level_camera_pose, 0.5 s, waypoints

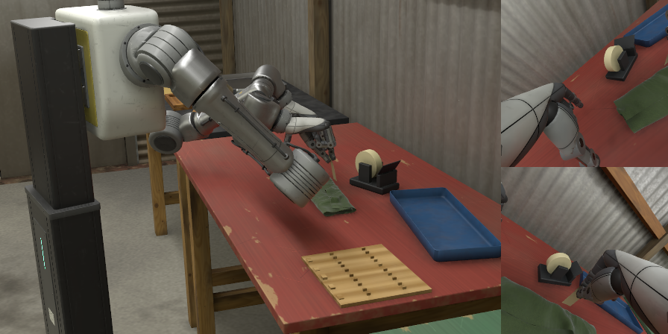R 183 568 1831, 43 90 -4, 90 -43 5, 0, tips 18 47 135, 17 59 137, 7 49 68, -11 47 60. L 137 605 2047, 0 100 0, -99 0 -15, 65, tips 10 5 133, 16 -107 136, 7 -47 80, -11 -44 71. Base. Camera 680, -1 31 95, 100 4 0
R546642708543590496590457505000t500500500i500500500m500500500r500500500 L534651762500600500401500485065t500500500i500500500m500500500r500500500 B500500500

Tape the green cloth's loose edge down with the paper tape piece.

R545646707552586502586449498000t502519492i504476491m500499500
